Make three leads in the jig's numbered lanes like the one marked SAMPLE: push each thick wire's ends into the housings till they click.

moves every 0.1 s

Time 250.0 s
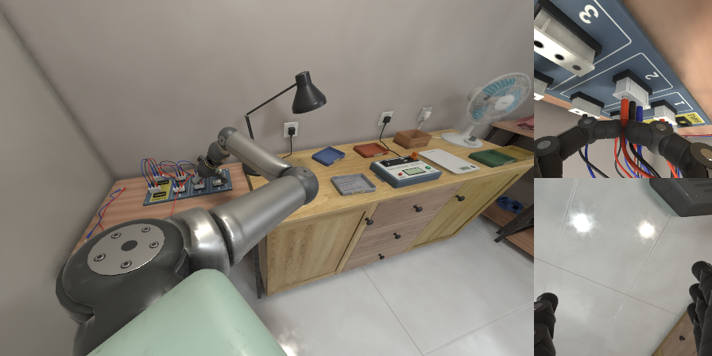C538 R620640205500600501429500571126t500425645i523574647m500574647r477574647e610534141 L424625408444577530454501411000t500510628i523408637m500492630r477407637e518574338 E545538

Li500502501m500513493r500504503
Lt500492497m500514493r500503502
Lt500492496i500501500m500515492
Lt500491496i500503502r500502501
Lm500516491r500502501
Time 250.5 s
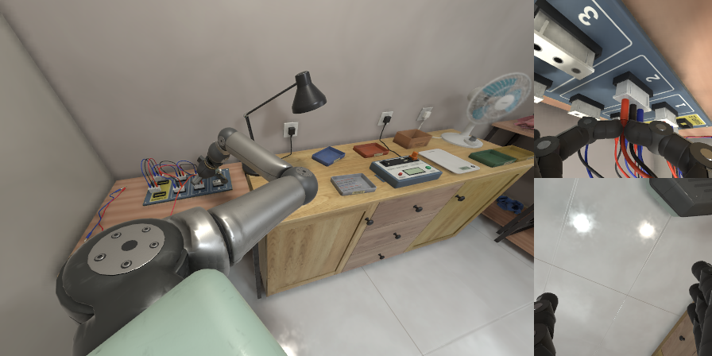C538 R620640205500600500429500571126t500425645i523574647m500574647r477574647e610534141 L424626408444577530454501411000t500510627i523409638m500492630r477411639e518575338 E545538

L498509499
L498510499t500490495i500503502m500518490r500502501e500500500
L498511500499500499500
Lt500489495i500502501m500519489r500503502
hold
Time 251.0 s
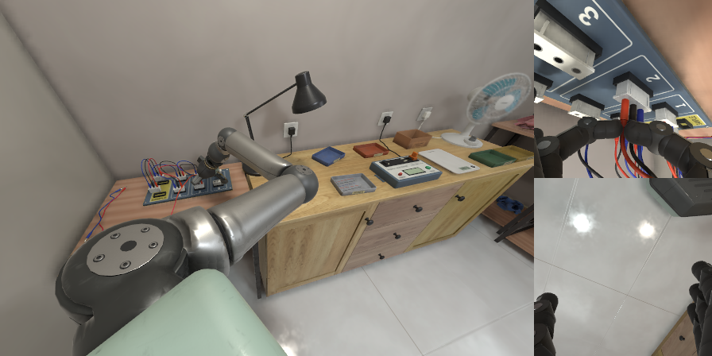C538 R620640205500600501429500571126t500425645i523574647m500574647r477574647e610534141 L424626408444577530454501411000t500510627i523413641m500492630r477413641e518574338 E545538

Lt500488494i500502501m500520488r500503502
Li500503501m500521487
L498508499t500490495i500500499m500518489r500499499
L499504500t500494498i500491495m500510495r500491494
L500503500t500503501i500484489m500498500r500485490
L501503499t500507502m500492501r500484489
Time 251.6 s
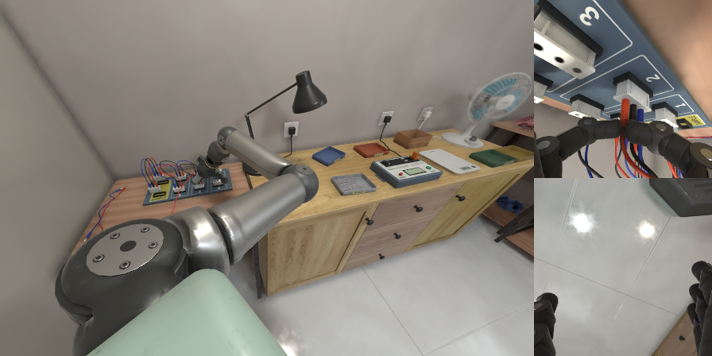C538 R620639205500600500429500571126t500425645i523574647m500574647r477574647e610534140 L425625408444578529454500411002t500511628i523404635m500492630r477405635e518573337 E545538

L508500495t500509502i500491493m500491501r500489492
L517495491
L520485485503494497500t500503500m500497500
L516475482508483492500
L507472482513472487500i500497497m500501500
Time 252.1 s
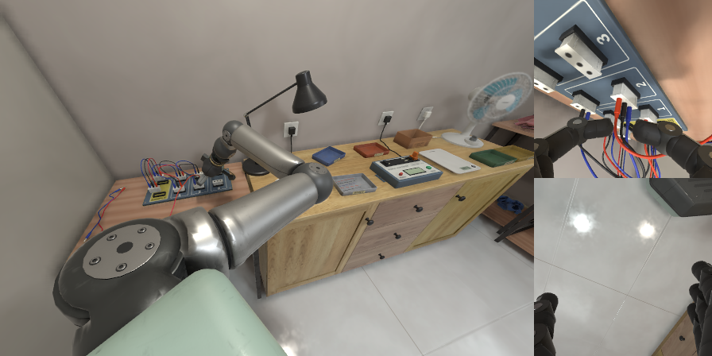C538 R620639205500600500429500571126t500425645i523574647m500574647r477574647e610534140 L433618401446580526470511405016t500518629i523399631m500484631r477398629e524568332 E545538

L497474484516464485500e498461508
L491476486517460484500e493459511
L490479488516458484500i500497497e489458512
L490482487515457486500
L490484486515457487500
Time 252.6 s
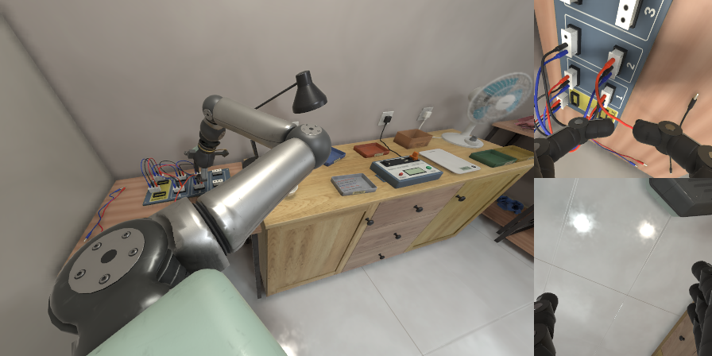C538 R620639205500600500429500571126t500425645i523574647m500574647r477574647e610534140 L429607393454588513549538421015t500518629i523400631m500485631r477398629e520547337 E545538

L489487485514456489500
L488489484513454490500
L488491484512454491500
L487494483512454492500e480472506
L486496482511454494500e480473505
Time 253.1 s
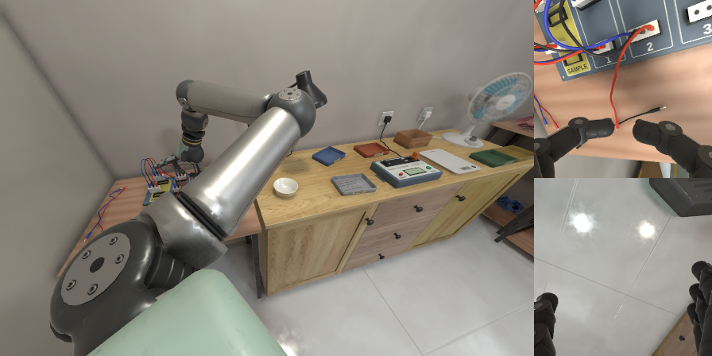C538 R620639205500600500429500571126t500425645i523574647m500574647r477574647e610534140 L424602385463593501592537488015t500518629i523400631m500485631r477398629e510531341 E545538

L487497482509454495500e479477505
L487499482508453497500e478479505
L487501482507453498500
L487503482507452499500
L487505482505453500500
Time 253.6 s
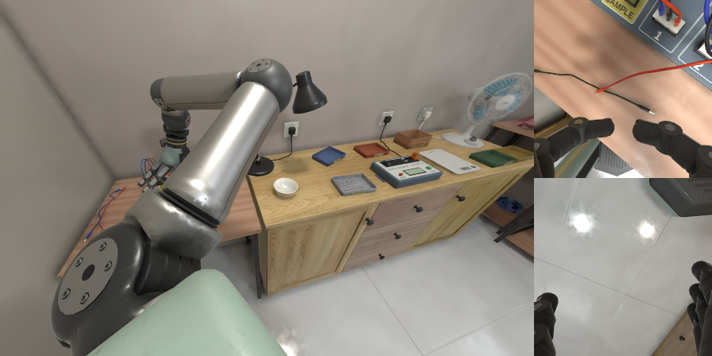C538 R620640205500600500429500571126t500425645i523574647m500574647r477574647e610534140 L417602374475596486560527576015t500518629i523400631m500485631r477398629e498520344 E545538

L487507483504453502500
L488509484503453503500
L489511485502453504500
L489513485501452506500e471489504
L490515486500453507500
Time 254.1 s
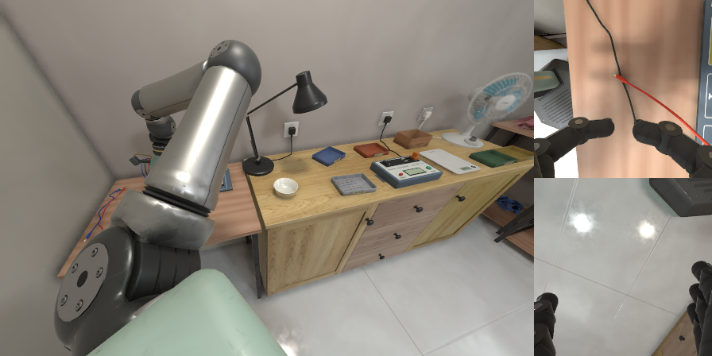C538 R620640205500600500429500571126t500425645i523574647m500574647r477574647e610534140 L411608365486595472476524594015t500518629i523400631m500485631r477398629e484513347 E545538

L491517488499453508500
L492519489498453509500
L492521489497454510500
L492522489496458511500
L492521490495464510500
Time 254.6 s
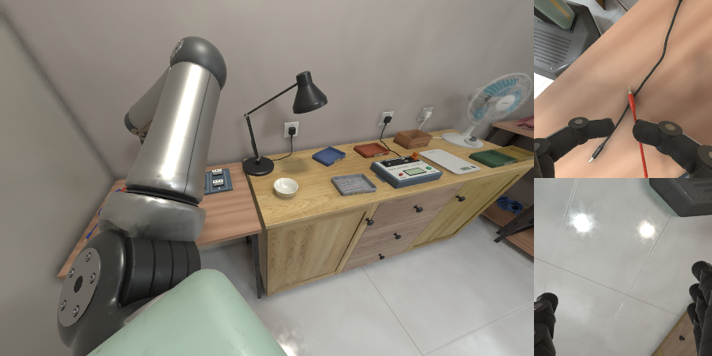C538 R620640205500600500429500571126t500425645i523574647m500574647r477574647e611534140 L407620359498592460411516542015t500518629i523400631m500485631r477398629e467512349 E545538

L495521492497475507500
L497520496499489503500
L498514497
hold
L500500499
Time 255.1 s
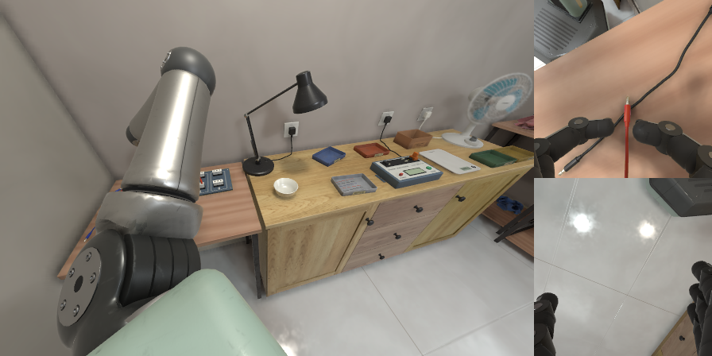C538 R620640205500600500429500571126t500425645i523574647m500574647r477574647e611534140 L406627358500591458404513527015t500518629i523400631m500485631r477398629e460516351 E545538

hold
hold
L499504499499500500500
L499513498497499501500
L499518498496499501500
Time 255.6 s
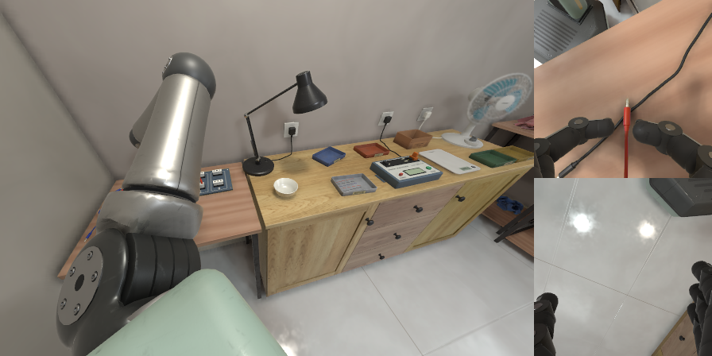C538 R620640205500600500429500571126t500425645i523574647m500574647r477574647e611534140 L406631357500590456404512526015t500518629i523400631m500485631r477398629e460518353 E545538

L499519498497500501500
L499516497498500500500
L499512496
L499507496
hold
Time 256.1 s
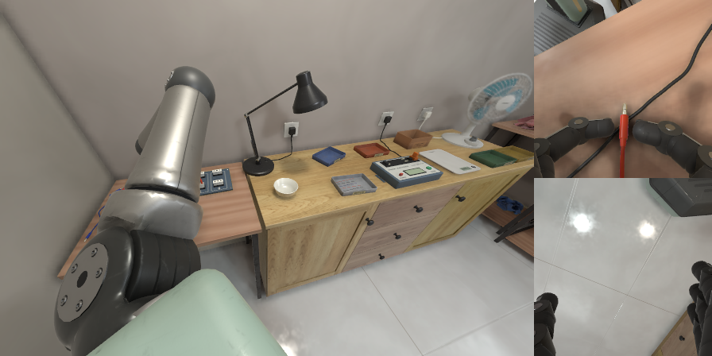C538 R620639205500600500429500571126t500425645i523574647m500574647r477574647e611534140 L406638356500588453404513525015t500518629i523400631m500485631r477398629e458524355 E545538

hold
Lt500498500i500498498m500502500
Lt500495500m500505500
Lm500505500
Lt500496500i500497497m500505500
Lt500496500m500505500
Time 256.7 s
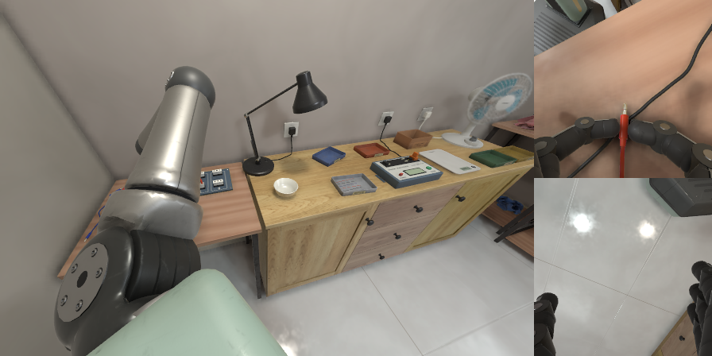C538 R620640205500600500429500571126t500425645i523574647m500574647r477574647e611534140 L406638356500588453404513525006t500513629i523401632m500490631r477398629e458524355 E545538

Lm500505500
Lt500501500m500501499
Lt500496497i500498498m500509494r500502501
Lt500491493i500501501m500516488r500505504
Lt500487491i500504503m500520485r500506505
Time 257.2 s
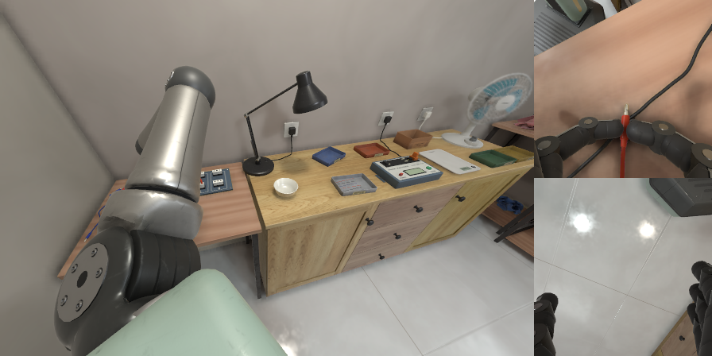C538 R620640205500600500429500571126t500425645i523574647m500574647r477574647e611534140 L406638356500588453404513525002t500512628i523402634m500493630r477401632e458524355 E545538

L500498500t500487491i500506504m500520485r500506505
L500491500t500487492i500506505m500519487r500506505
L499483499t500491495i500507504m500514492r500507505
L499479498t500493496i500507504m500511494r500507505
L499480499i500507504r500507504
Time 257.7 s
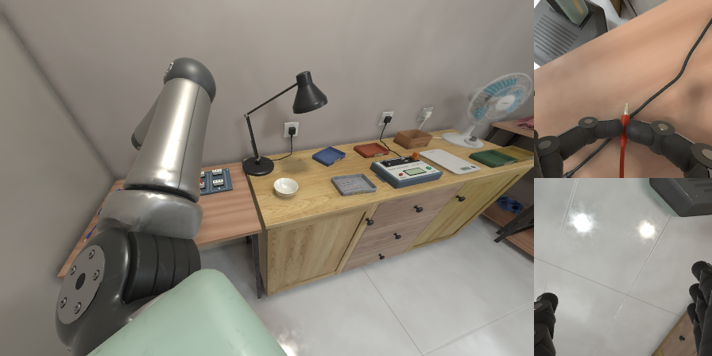C538 R620640205500600500429500571126t500425645i523574647m500574647r477574647e611534140 L406631356500588453404513525002t500512629i523413640m500493630r477410639e459520354 E545538

L500488500i500507504r500506504
Li500507504r500505503
hold
hold
hold
L500498499500501500500
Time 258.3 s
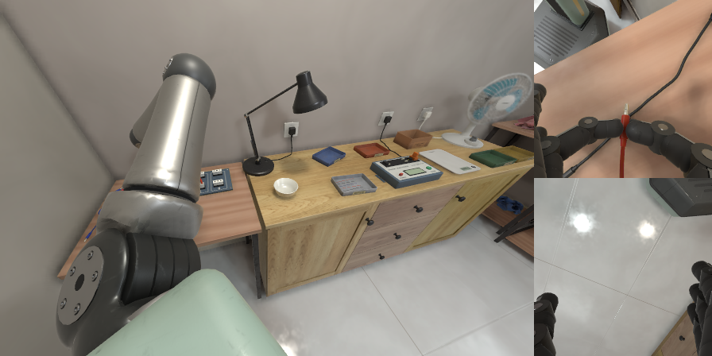C538 R620640205500600500429500571126t500425645i523574647m500574647r477574647e611534140 L406629356500588453404513525002t500512629i523420645m500493630r477416643e460518353 E545538

L502489502501509497500
L505479506502518494500
L509468510504527491500
L511462512504535489500
L513461514503541489500t500492495i500501500m500512492r500501500
